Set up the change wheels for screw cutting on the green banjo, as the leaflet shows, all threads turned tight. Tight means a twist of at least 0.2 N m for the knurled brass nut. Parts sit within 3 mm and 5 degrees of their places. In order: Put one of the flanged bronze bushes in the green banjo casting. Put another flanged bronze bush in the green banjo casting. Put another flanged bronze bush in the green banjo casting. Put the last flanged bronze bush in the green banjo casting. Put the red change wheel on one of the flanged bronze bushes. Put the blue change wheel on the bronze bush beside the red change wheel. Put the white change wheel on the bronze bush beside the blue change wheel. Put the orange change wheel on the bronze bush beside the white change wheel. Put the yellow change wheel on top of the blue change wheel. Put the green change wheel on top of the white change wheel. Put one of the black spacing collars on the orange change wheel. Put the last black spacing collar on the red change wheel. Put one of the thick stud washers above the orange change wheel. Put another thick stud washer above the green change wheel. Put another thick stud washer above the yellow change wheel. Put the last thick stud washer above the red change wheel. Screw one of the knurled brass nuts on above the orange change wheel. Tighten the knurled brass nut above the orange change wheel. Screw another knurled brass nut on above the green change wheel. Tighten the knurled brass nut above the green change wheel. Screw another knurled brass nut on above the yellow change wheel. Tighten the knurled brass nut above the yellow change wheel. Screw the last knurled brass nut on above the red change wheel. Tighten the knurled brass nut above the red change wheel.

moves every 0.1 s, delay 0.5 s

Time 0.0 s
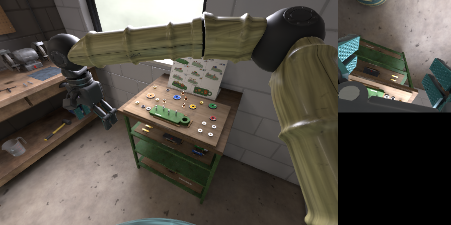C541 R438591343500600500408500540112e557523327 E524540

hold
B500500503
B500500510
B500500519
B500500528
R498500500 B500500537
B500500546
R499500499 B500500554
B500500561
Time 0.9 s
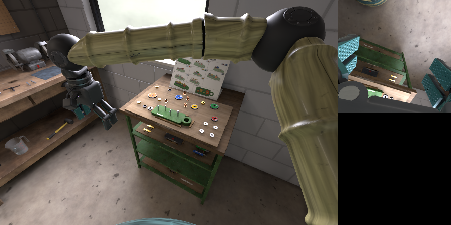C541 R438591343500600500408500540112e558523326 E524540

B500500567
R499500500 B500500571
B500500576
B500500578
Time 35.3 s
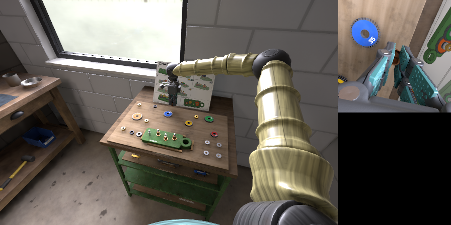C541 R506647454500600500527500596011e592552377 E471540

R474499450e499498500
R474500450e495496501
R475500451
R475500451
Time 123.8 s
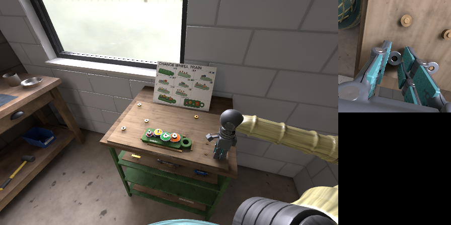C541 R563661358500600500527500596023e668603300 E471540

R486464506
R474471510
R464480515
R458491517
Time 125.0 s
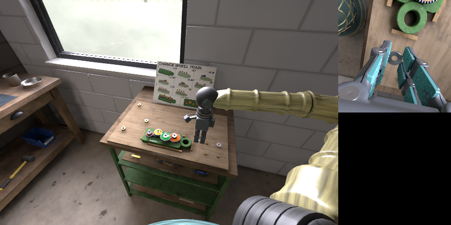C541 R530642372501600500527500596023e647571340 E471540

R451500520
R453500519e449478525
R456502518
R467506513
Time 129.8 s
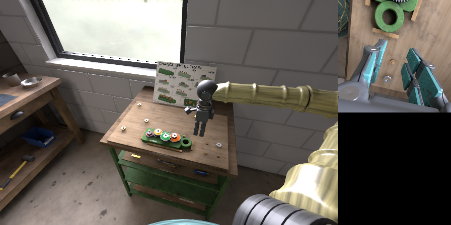C541 R547641379499600500527500596038e656583327 E471540

R508524498
R502511499
hold
hold
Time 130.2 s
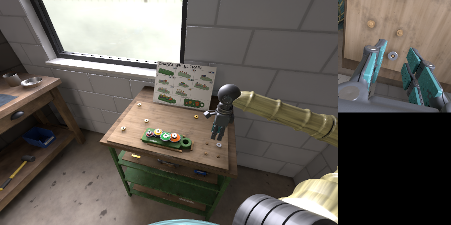C541 R565647375499600500527500596038e664602308 E471540

hold
R500508500
R500516500
R499516500
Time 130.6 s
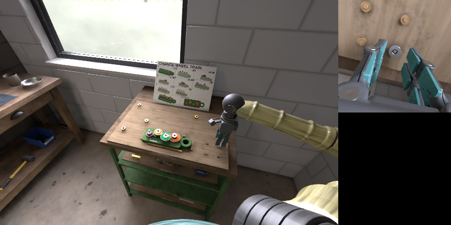C541 R567654375500600500527500596038e665604305 E471540

R499513500
R499508500
hold
hold
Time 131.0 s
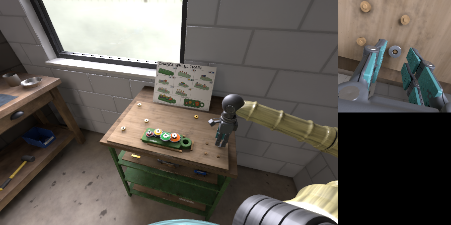C541 R568656375500600500527500596038e665604305 E471540

hold
R500499500500500500479
hold
hold
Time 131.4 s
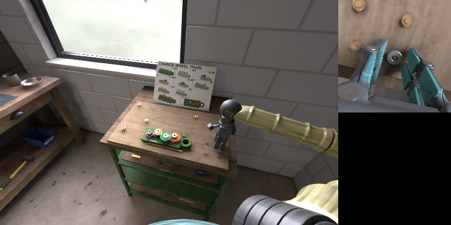C541 R567661375500600500527500596038e665603305 E471540

hold
hold
hold
R499494499
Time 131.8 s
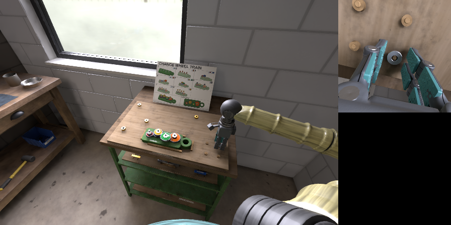C541 R567661375500600500527500596023e665603305 E471540

R499485499
R498474500
R494465501
R484464502
R472472503
R461481506
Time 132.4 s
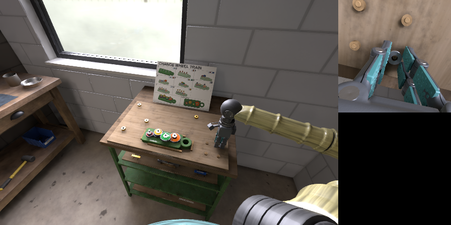C541 R567659375500600500527500596023e665604305 E471540

R453491507
R450497507
R449499507
R449500507
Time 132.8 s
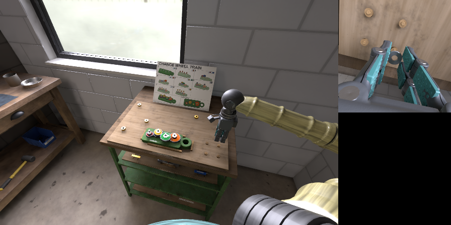C541 R563645376500600500527500596023e663597314 E471540

R448500508
R447500507
R446500507
R447500508
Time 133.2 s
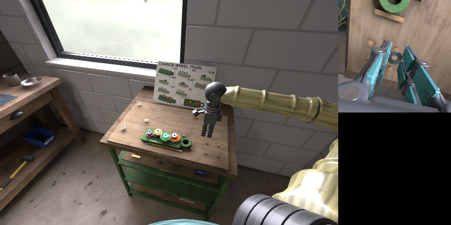C541 R540641379501600500527500596023e651574336 E471540

R447499508
R447500508
R446500508
R447500508
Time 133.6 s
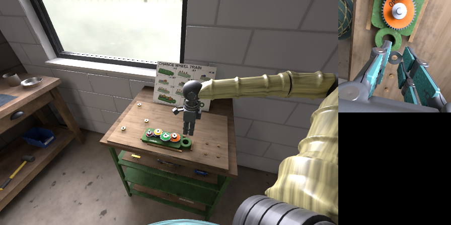C541 R520642382501600500527500596023e629553355 E471540

R450501507e450493521
R456503506
R469508505
R482510503
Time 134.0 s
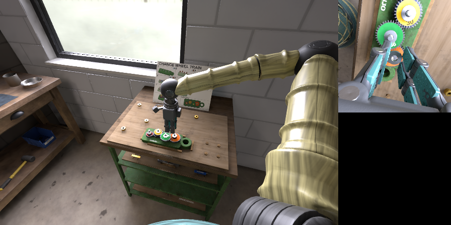C541 R497642385501600500527500596023e605542368 E471540

R492506501
hold
hold
hold
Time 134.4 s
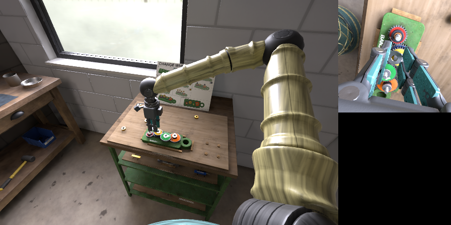C541 R477643388501600500527500596023e585540376 E471540

R499503500
R500507501
R500508501
R500508500
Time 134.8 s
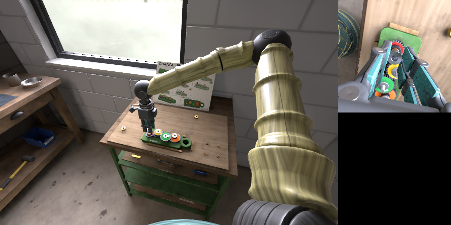C541 R473645389500600500527500596023e583540377 E471540

R500510499
R499511499
R499507500
R500502500
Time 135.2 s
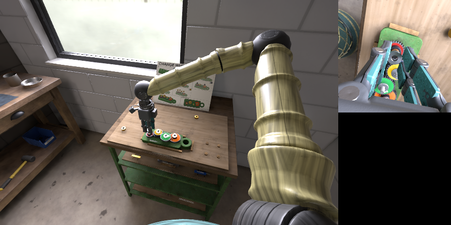C541 R473647389500600500527500596023e583541377 E471540

hold
hold
R500500499500500500515
hold
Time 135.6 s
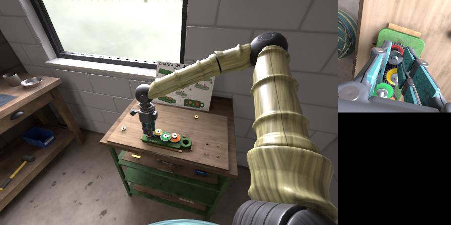C541 R473651389500600500527500596023e581543378 E471540

hold
hold
R499497500
R499488501
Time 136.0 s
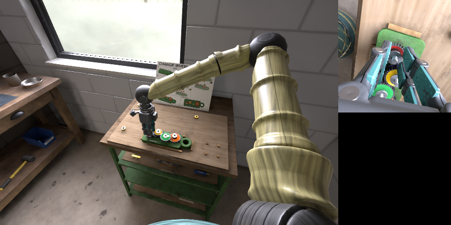C541 R473651389500600500527500596023e582543378 E471540

R499478502500498500500
R497476509500488500500
R495481519500475500500
R492489529500465499500
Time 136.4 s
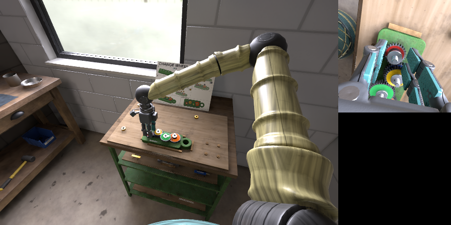C541 R473651389500600500527500596038e582543378 E471540

R491497535500461500500
R490501536500459500500
R490502537501457500500e487516508
R490505536501457500500e487517508
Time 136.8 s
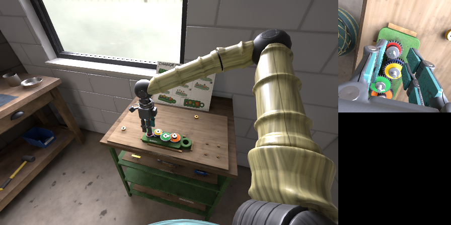C541 R472642394500600500508500600038e583540377 E471540

R491513533501456500500
R492521528501458501500
R495528518500466501500
R498527509501476500500
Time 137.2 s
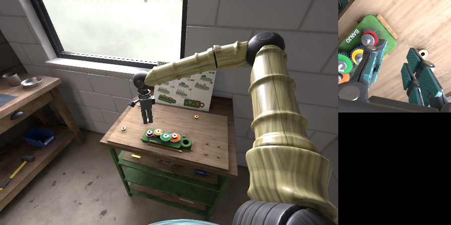C541 R468641407500600500455500589038e577545380 E471540

R499515502501489500500
R499503499501497500500
hold
hold
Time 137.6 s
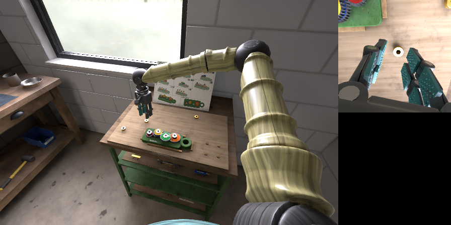C541 R465650422500600499409500541038e572553383 E471540

R500508499
R500516499
R500517499
R500514499
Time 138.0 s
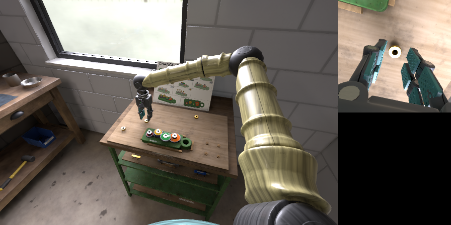C541 R465653422500600500405500531038e571555384 E471540

R500507499
R499502500
hold
hold
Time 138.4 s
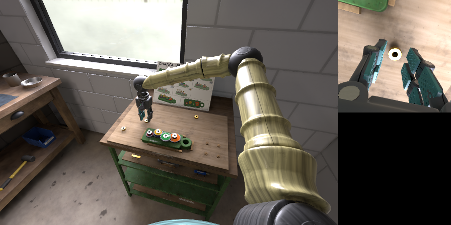C541 R465658422500600500405500531038e570557384 E471540

R500499499500500500462
hold
hold
hold
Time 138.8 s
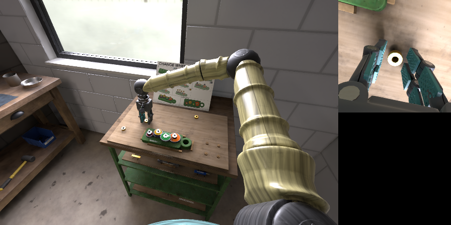C541 R465661422500600500405500531038e569558384 E471540

R500498500
R500490500
R500479499500498500500
R501467497500490500500
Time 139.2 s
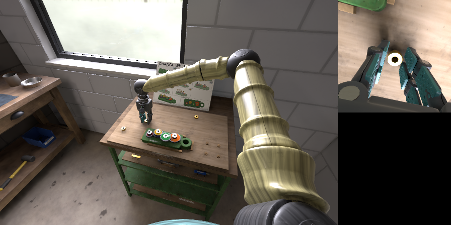C541 R465661422500600500405500531022e569558384 E471540

R505461494500482500500
R512463489500476500500
R521471481499473500500
R530483473499470500500
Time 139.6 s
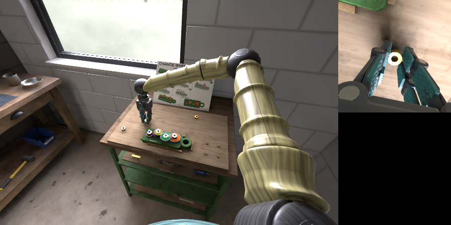C541 R465658422500600500405500531022e570556384 E471540

R536493467500467499500
R538499464500466499500
R539500463499465499500
R540500463499464499500e546512481
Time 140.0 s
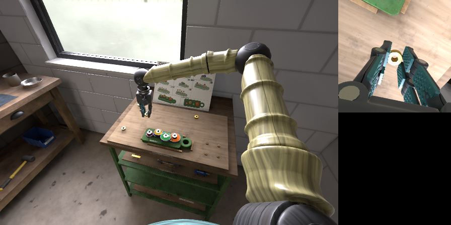C541 R470641417499600500400499496022e580550380 E471540

R539500463499465499500e545514480
R538500464499466499500
R534502468499469499500
R526507475499477499500
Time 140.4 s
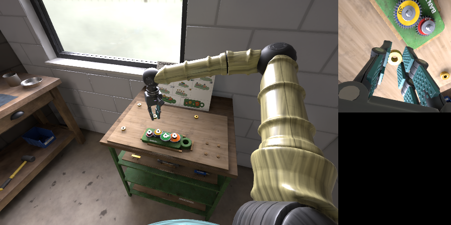C541 R487639402499600501415500447022e600551373 E471540

R517511484499484500500
R508508492499492500500
hold
hold
